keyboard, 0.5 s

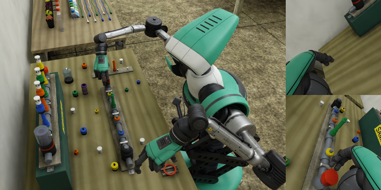R -200 920 1153, 3 100 -3, 6 -3 -100, 42, tips 15 18 124, 24 75 125, 6 75 125, -9 40 66, -21 39 59. L 39 728 494, 0 100 0, 96 0 26, 96, tips 15 12 123, 24 -105 124, 6 -106 125, -10 -40 66, -21 -39 59. Base. Camera 1001, 0 67 75, 100 1 0

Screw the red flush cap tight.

R> d2 f1 s1 q54
